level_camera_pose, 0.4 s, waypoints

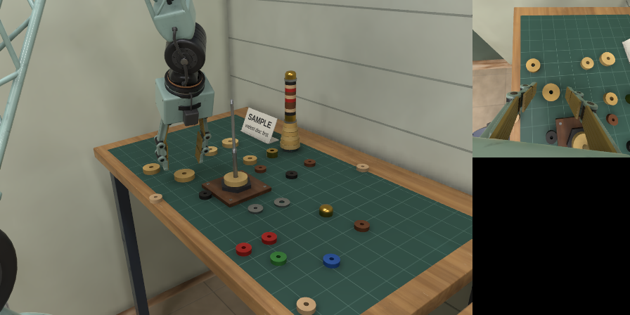R -164 478 1049, -15 91 38, 92 0 38, 82. Camera 1343, -2 42 91, 100 4 0
R459620512485591538592500538082

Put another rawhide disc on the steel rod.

R459628513484591539593500537082
